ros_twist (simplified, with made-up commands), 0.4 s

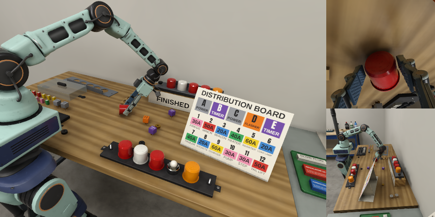R 477 -137 36, -33 49 -81, -83 -55 1, 63. Base. Camera -302 -611 558, 82 29 -49, 37 -93 8

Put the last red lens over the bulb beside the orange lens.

twist: {linear: {x: 0.004, y: -0.006, z: 0.000}, angular: {x: 0.29, y: 0.20, z: -0.01}}
gripper: {position: 0.048}
cmd_vel: {linear: {x: 0.000, y: 0.000}, angular: {z: 0.000}}
